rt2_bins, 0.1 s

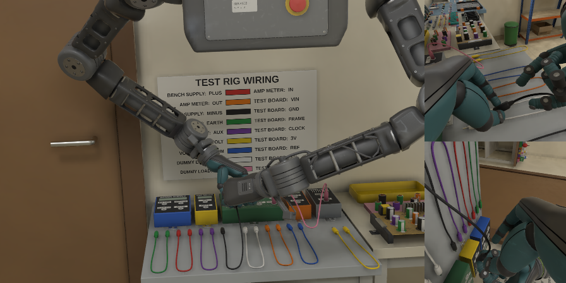R 108 57 119, 86 0 -50, 0 100 0, 14, tips 15 27 124, 15 68 126, 6 44 74, -10 40 66. L 163 58 99, -50 -1 -86, -1 100 -1, 0, tips 15 -35 123, 16 -57 124, 7 -44 63, -10 -42 56. Base. Camera -1296 153 610, 97 -3 -23, -4 -100 -4

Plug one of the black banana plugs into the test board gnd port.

0 131 128 127 128 128 128 222 128 130 128 129 126 128 128 128 128 128 128 128 128 128 128 128 128 128 255 128 128 128 128 128 128 128 128 128 128 128 128 128 128 128
